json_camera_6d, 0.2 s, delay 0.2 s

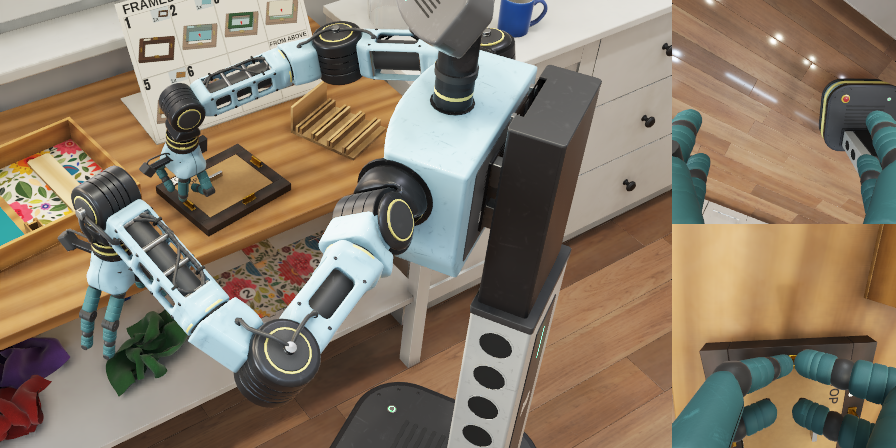R -295 -56 1981, -10 68 73, -68 -58 45, 0, tips 2 -1 132, 19 14 107, -19 13 107, -19 -13 106. L -302 129 1472, -3 73 68, 45 -60 67, 112, tips 19 66 131, 19 -66 131, -19 -66 131, -19 66 131. Base. Camera 1371, 3 -73 -68
{"right": {"position": [-0.295, -0.056, 1.981], "rotation": [-0.730, 0.448, -0.515, -0.676, -0.582, 0.452], "gripper": 0.000, "thumb": [0.002, -0.001, 0.132], "index": [0.019, 0.014, 0.107], "middle": [-0.019, 0.013, 0.107], "ring": [-0.019, -0.013, 0.106]}, "left": {"position": [-0.302, 0.129, 1.472], "rotation": [-0.895, -0.321, 0.310, 0.445, -0.598, 0.666], "gripper": 0.112, "thumb": [0.019, 0.066, 0.131], "index": [0.019, -0.066, 0.131], "middle": [-0.019, -0.066, 0.131], "ring": [-0.019, 0.066, 0.131]}, "base": [0.000, 0.000, 0.000]}

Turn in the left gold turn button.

{"right": {"position": [-0.284, -0.040, 2.001], "rotation": [-0.730, 0.448, -0.515, -0.676, -0.582, 0.452], "gripper": 0.000, "thumb": [0.001, 0.000, 0.132], "index": [0.019, 0.013, 0.105], "middle": [-0.019, 0.013, 0.106], "ring": [-0.019, -0.013, 0.105]}, "left": {"position": [-0.302, 0.129, 1.472], "rotation": [-0.895, -0.322, 0.309, 0.445, -0.598, 0.667], "gripper": 0.112, "thumb": [0.019, 0.066, 0.131], "index": [0.019, -0.066, 0.131], "middle": [-0.019, -0.066, 0.131], "ring": [-0.019, 0.066, 0.131]}, "base": [0.000, 0.000, 0.001]}
